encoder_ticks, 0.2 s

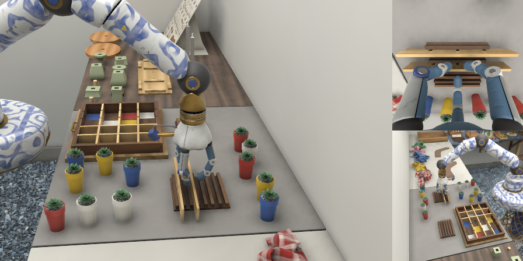R joints 24 53 11 77 -10 52 -71, 596 -169 54, 0 1 -100, 51 86 1, 27, tips 0 -21 147, 19 11 146, -19 11 146. Torso joints 542. Base. Camera 474 -1111 639, 12 89 -44, 99 -13 2
2323,2648,2170,2919,1931,2640,1242,27,0,-21,147,19,11,146,-19,11,146,542,0,0,2048

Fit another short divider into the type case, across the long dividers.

2323,2661,2168,2922,1929,2624,1243,19,0,-16,147,15,9,146,-15,8,146,542,0,0,2048
